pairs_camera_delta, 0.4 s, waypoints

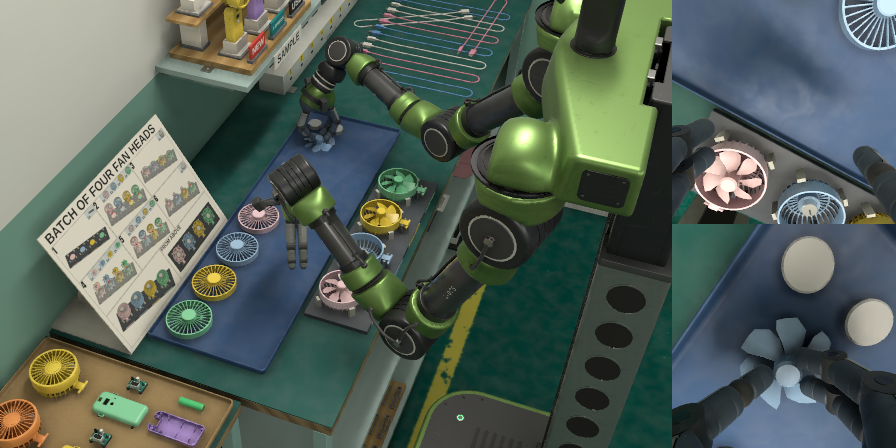R -46 -225 2183, -1 73 68, 92 -27 30, 17, tips 0 -16 145, 12 16 147, -12 19 146. L -81 37 1766, 0 74 67, -6 -67 74, 102, tips 0 61 145, 12 -59 147, -12 -59 147. Base. Camera 1348, 0 -73 -68

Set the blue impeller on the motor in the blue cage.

R: position x=+1 y=+0 z=-1 rotation rx=-0.1 ry=+0.1 rz=+0.0 grip=-16 thumb thumb_x=+0 thumb_y=+5 thumb_z=-2 index index_x=+0 index_y=-6 index_z=-2 middle middle_x=+0 middle_y=-4 middle_z=-1 | L: position x=+0 y=+0 z=+0 rotation rx=+0.0 ry=+0.0 rz=+0.0 grip=+1 thumb thumb_x=+0 thumb_y=+0 thumb_z=+0 index index_x=+0 index_y=+0 index_z=+0 middle middle_x=+0 middle_y=+0 middle_z=+0 | base forward=+0 left=+0 turn_left=+0.0
